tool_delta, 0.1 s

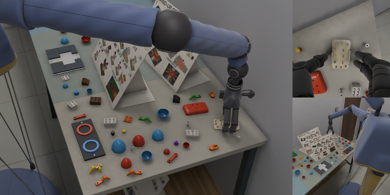R 343 1168 1199, -1 100 -1, -5 -1 -100, 79, tips 0 -52 177, 15 50 178, -15 50 178. Base. Camera 1999, 1 66 75, 100 -1 0

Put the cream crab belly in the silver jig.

R499500504500500500501t500500500i500501500m500501500
